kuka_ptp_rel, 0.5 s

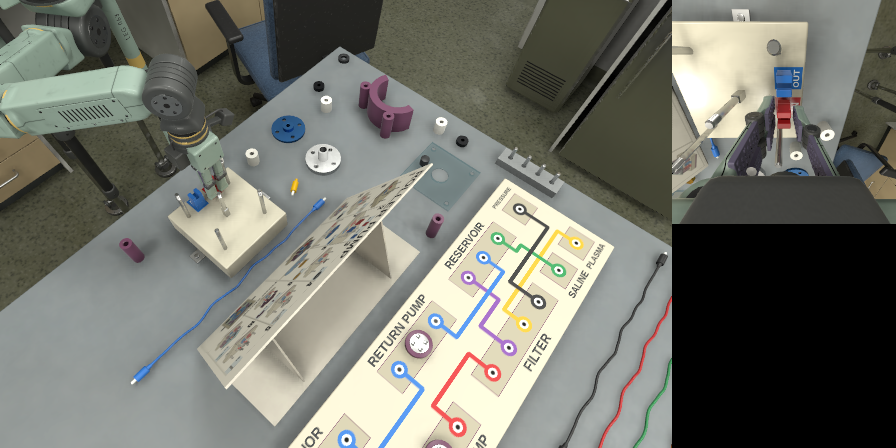R joints 57 107 -77 95 -71 101 -48, 722 -57 86, -1 0 -100, -100 0 1, 23. Torso joints 601. Base. Camera 1197 -261 783, -29 37 -88, 76 65 3

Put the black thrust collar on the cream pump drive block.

PTP_REL {A1 -0.96, A2 3.10, A3 2.60, A4 -3.89, A5 2.68, A6 3.34, A7 -1.19}
